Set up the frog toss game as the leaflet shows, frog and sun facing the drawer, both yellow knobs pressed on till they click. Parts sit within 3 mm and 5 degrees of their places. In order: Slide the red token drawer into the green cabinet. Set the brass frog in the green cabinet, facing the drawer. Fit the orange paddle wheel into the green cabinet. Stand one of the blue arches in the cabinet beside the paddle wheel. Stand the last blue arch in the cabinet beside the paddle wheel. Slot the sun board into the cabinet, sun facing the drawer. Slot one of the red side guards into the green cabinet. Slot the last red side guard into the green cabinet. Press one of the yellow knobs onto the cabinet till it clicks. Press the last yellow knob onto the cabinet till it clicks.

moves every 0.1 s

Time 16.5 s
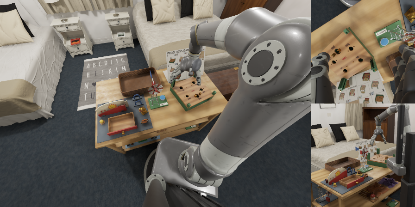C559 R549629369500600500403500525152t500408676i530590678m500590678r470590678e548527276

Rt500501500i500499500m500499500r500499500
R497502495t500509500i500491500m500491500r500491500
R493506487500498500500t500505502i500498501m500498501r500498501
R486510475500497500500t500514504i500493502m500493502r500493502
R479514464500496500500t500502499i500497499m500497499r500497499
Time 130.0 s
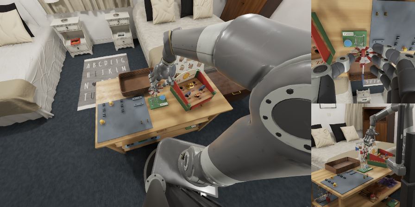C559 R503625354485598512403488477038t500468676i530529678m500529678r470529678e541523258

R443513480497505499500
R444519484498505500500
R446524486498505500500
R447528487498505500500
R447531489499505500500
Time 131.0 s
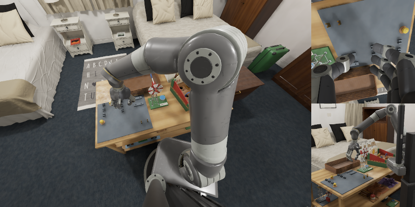C559 R444654339491599506400491497038t500468676i530529678m500529678r470529678e524536291

R449532490499505500500
R448533490499506500500
R448532490499506500500
R449532490499506499500
R449533490499506499500
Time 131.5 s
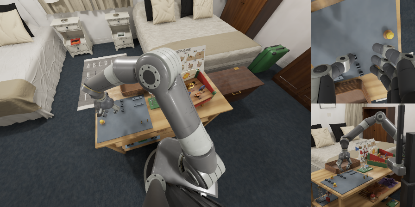C559 R415672333494600503401494508038t500468676i530529678m500529678r470529678e499553302

R449533490498507500500
R453532492499507500500
R458530493499505499500
R469526495499504500500
R481521498500503501500
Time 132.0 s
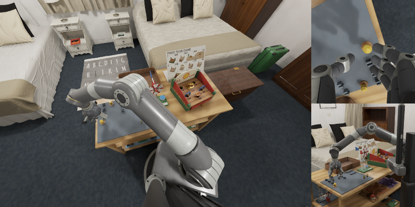C559 R391689328497600500402497519038t500468676i530529678m500529678r470529678e478575302

R491512500
hold
hold
R501499501500500500500
hold
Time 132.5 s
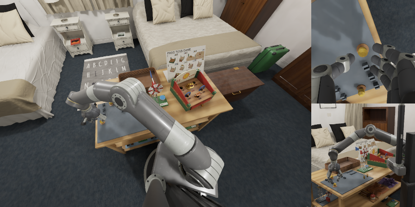C559 R388692327497600501402496520038t500468676i530529678m500529678r470529678e475578302

hold
R500504500
R501511500
R501517500
R501520500
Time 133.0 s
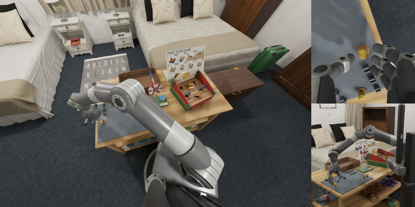C559 R388697328497600501402497520038t500468676i530529678m500529678r470529678e474581302

R500519500
R500515500
R501510500
hold
R500500500
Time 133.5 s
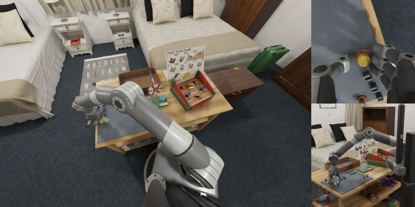C559 R388704328497600501402497520038t500468676i530529678m500529678r470529678e473585303

Rt500505500i500495500m500495500r500495500
Rt500508500i500493500m500493500r500493500
Rt500504499i500498500m500498500r500498500
Rt500503500i500497500m500497500r500497500
Rt500505500i500495500m500495500r500495500
Rt500504500i500495500m500495500r500495500
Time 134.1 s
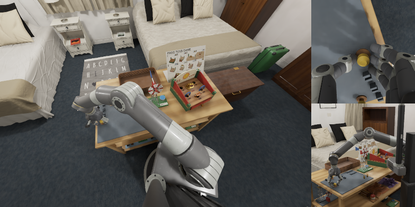C559 R388704328497600501402497520026t500474676i530523678m500524678r470523678e473585303

Rt500499500i500495500m500500499r500495500
Rt500504498i500499499m500497498r500499499
Rt500509497i500498499m500494498r500497499
Rt500514495i500496498m500492498r500496498
hold
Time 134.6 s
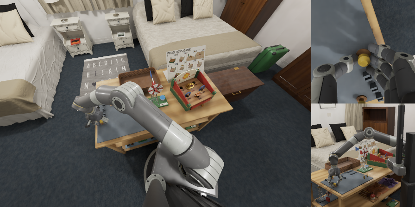C559 R388704328497600501402497520023t500478675i530518677m500524678r470518677e473585303

Rt500511496i500496499m500488497r500496499
hold
Rt500509497m500486496
Ri500499500
R501498500i500499500r500499500
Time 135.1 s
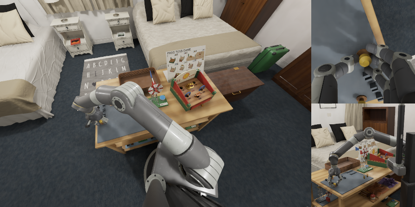C559 R388704328497600501402497520022t500480674i530514676m500525679r470514676e473585303

R502489501
R505479503
R514468509500501501500
R525463515
R533462520500501501500i500499500m500485496
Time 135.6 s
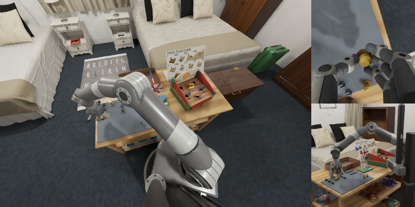C559 R396689333495600501402495521022t500480674i530514676m500526679r470513676e480574304

R537465522500502501500
R539467523
R540468523500501500500
R541467523500501500500
R541467523499501500500
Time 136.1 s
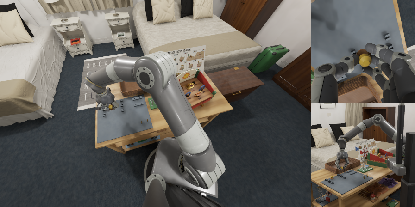C559 R418670345493600502403493524022t500480674i530513676m500525679r470513676e499556305

R541468523499501500500t500509498m500484495r500499500
R541469523
R540468522500501500500
R540468522
R541468523
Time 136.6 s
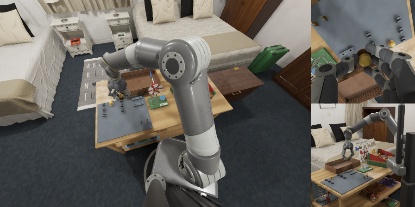C559 R441653358492600502404492525022t500480675i530513676m500525679r470512676e517544302

R541468523
R541469523500501500500t500508497
R541469523t500508498
R541470523t500507498
R541471523499500500500
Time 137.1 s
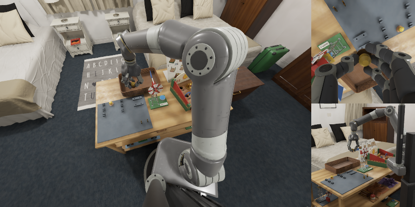C559 R464635370491600502404491526023t500479675i530513676m500525679r470512676e530537297

R542473524499501500500m500486496
R544475524500501500500t500507498i500501501m500487497r500501501
R546478525500501500500t500506498
R547482526m500488496r500501500
R548488527500501501500t500505499i500501500r500501500
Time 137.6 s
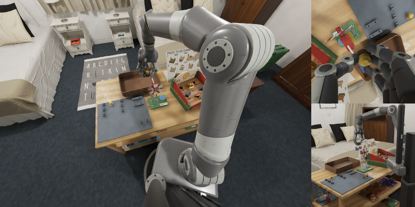C559 R489623384490600502404490527023t500479676i530514677m500525679r470513677e539536296

R548493527t500503499i500502500m500489496r500502500
R548500527500501500500t500503499m500490497
R548509527500501500500r500502501
R545520525t500506498m500489497
R542527524500501501500t500509497i500499499m500488496r500499499
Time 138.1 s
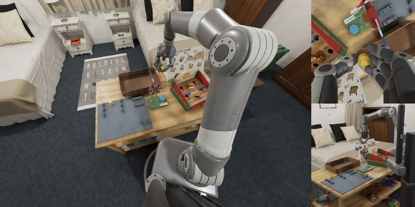C559 R515628398489599502405489528023t500477676i530516677m500524679r470516677e548540303

R539533521i500498500r500498499
R536538520501501500500
R534540519501501500500t500510497m500487496
R533539518501501501500r500499500
R531538517t500509497m500489497
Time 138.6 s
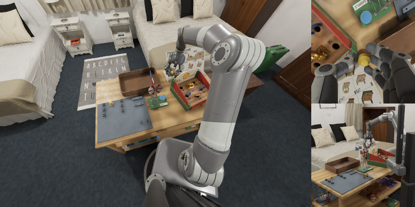C559 R535649409487599502405487530022t500478676i530514677m500524679r470514676e556549313

R526535514t500507498
R516527509501501500500t500506498i500501500m500489497r500501500
R507518505t500505498m500490497
R503509501t500504499i500502500r500502501
hold
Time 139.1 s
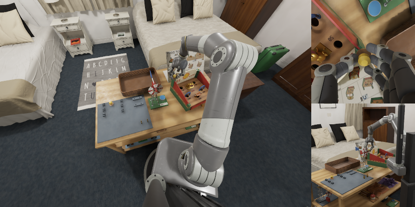C559 R541660413487599503406487531023t500478676i530515677m500524679r470515677e560556319

Rt500505498m500489496
Rt500506498
Rm500489497
Rt500508497i500499500r500499499
R499500500499500498500t500509497i500498500m500489497
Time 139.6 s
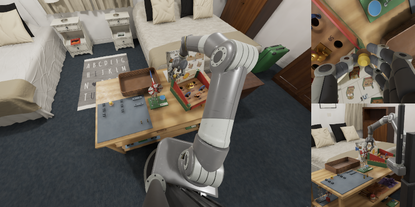C559 R541660413488599503406487531023t500477676i530516677m500524679r470515677e560556319

R498502500499500496500
R497504501498500494500m500488496r500499500
R498504501498500493500
R498504501499500495500
R499506500t500507498m500489497
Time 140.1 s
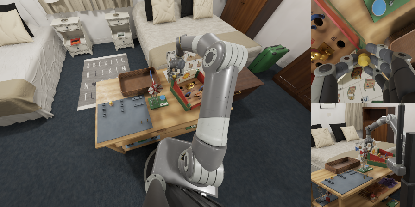C559 R540662413497600500405497531023t500478676i530514677m500524679r470514676e555557322

R500508499i500501500r500501500
R501509499501500500500t500506498m500490497
R500509500
R500509500i500501500
R500512500t500507498
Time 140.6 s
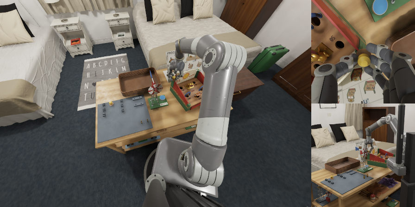C559 R540666414497600502405496531022t500478676i530515677m500523678r470515677e555558323

R500515500t500508497i500499500m500489497r500499500
R500516499t500513495i500497499m500489498r500498499
Rt500515495r500497499
R500512500i500497499m500488498
R500508500
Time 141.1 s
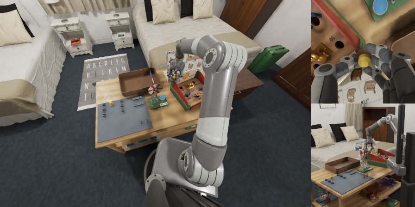C559 R540666414496600502405496531022t500479675i530512676m500524677r470512676e556558323

R499503500t500514495
R499499500
R499497500
Rt500511496i500501500m500488498
Rt500510496r500501500
Rt500509497i500502501m500489498r500502501
Rt500507497i500502501m500490498
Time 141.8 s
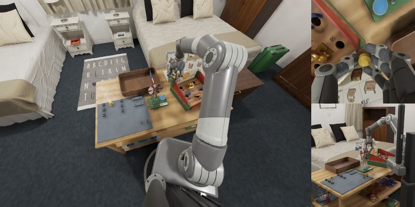C559 R540665413497600501405496531022t500479676i530513676m500524679r470513676e555558322

R499499500500500500500t500504499i500501500m500496499r500501500
R500500500t500501500i500499500m500501500r500499500
R500494500t500499500i500500499m500502500r500500499
R499483500t500501500i500499500m500500499r500499500
R497469499t500500499i500501500m500500499r500501500
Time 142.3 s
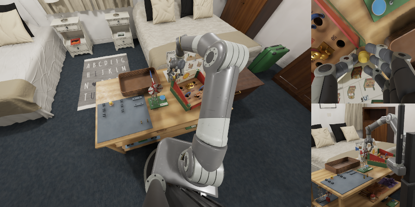C559 R540660413496600501405496531025t500477677i530513676m500525679r470513676e555557321

R495458497500501500500t500498499i500503500m500503500r500503500
R486452494499502500500t500491499i500513501m500508500r500513501
R474452490499503501500i500514502m500505500r500514502
R463456487499504501500i500512502m500502500r500512502
R456462483498506501500t500497500i500507501r500507501
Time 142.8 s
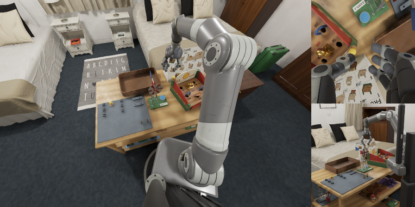C559 R527635408495600501407495536038t500469676i530527678m500530679r470527678e550548313

R452469481498506502500m500499499
R449474481498506502500
R447480480498507502500
R445485480497507502500
R444492481497508502500
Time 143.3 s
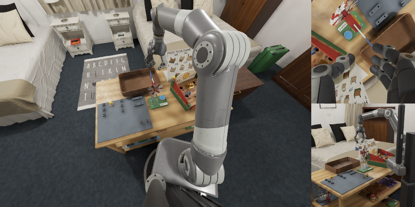C559 R497623397492600498413494549038t500468676i530529678m500529678r470529678e539543307

R443500482498508502500
R444511484498508502500
R446522486497509503500
R449530488497509503500
R452535489498508502500
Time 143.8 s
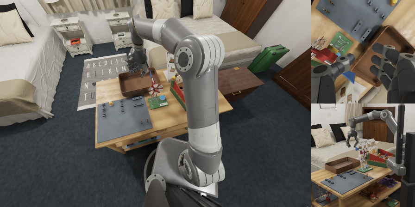C559 R467633389488599495423494563038t500468676i530529678m500529678r470529678e528547309

R452537488498507502500
R453537489498507503500
R453537490499507503500
R453538489499506502500
R453538489499505502500
